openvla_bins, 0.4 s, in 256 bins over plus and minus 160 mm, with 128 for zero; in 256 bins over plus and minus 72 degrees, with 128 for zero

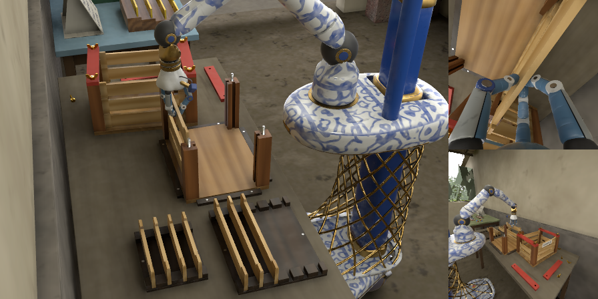R -149 -115 1772, 3 81 59, -96 18 -20, 5, tips 0 -16 146, 7 4 144, -7 4 144. Base. Camera 1953, 0 -80 -59

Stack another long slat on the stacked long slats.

128 148 142 128 128 128 0 128 128 128 128 128 128 128 128 128 128 128 128
